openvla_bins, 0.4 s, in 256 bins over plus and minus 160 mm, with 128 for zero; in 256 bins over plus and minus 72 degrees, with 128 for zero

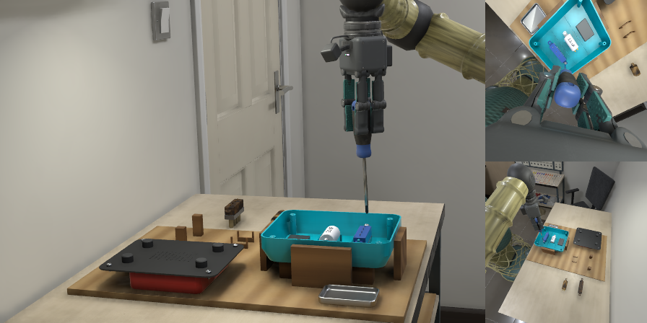R 210 -70 1373, 4 98 20, -30 -18 94, 31. Base. Camera 1339, -4 -98 -20

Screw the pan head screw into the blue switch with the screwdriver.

128 133 129 128 127 128 1 128 128 128
